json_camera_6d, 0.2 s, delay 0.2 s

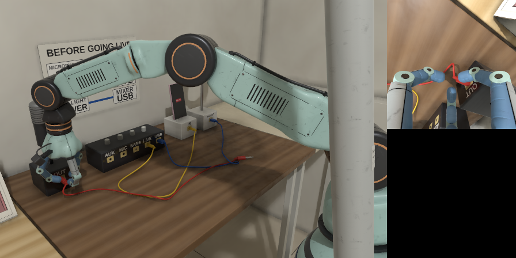R -340 140 828, -5 91 42, -73 -32 61, 27, tips 0 -21 132, 18 11 133, -19 11 133. Base. Camera 493, 0 -93 -38
{"arm": {"position": [-0.340, 0.140, 0.828], "rotation": [-0.682, 0.278, -0.677, -0.730, -0.318, 0.605], "gripper": 0.027, "thumb": [0.000, -0.021, 0.132], "index": [0.018, 0.011, 0.133], "middle": [-0.019, 0.011, 0.133]}, "base": [0.000, 0.000, 0.000]}

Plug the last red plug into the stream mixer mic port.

{"arm": {"position": [-0.285, 0.122, 0.787], "rotation": [-0.837, 0.211, -0.504, -0.547, -0.318, 0.775], "gripper": 0.026, "thumb": [0.000, -0.021, 0.132], "index": [0.018, 0.011, 0.133], "middle": [-0.018, 0.010, 0.133]}, "base": [0.000, 0.000, 0.000]}
